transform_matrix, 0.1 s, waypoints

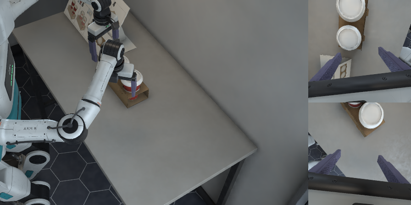R 524 -11 201, 6 14 -99, 94 -33 1, 116. L 495 226 188, 2 0 -100, -76 -65 -1, 116. Base. Camera 437 -1041 1428, 14 61 -78, 99 -16 5
right matrix: 0.326 0.944 0.056 0.524 0.933 -0.331 0.139 -0.011 0.150 0.007 -0.989 0.201; gripper: 0.116
left matrix: 0.651 -0.759 0.020 0.495 -0.759 -0.651 -0.003 0.226 0.015 -0.014 -1.000 0.188; gripper: 0.116
base: 0.000 0.000 0.000

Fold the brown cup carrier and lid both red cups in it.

right matrix: 0.324 0.945 0.043 0.524 0.935 -0.327 0.139 -0.011 0.146 -0.005 -0.989 0.201
left matrix: 0.646 -0.763 0.005 0.435 -0.763 -0.646 -0.002 0.238 0.004 -0.002 -1.000 0.205
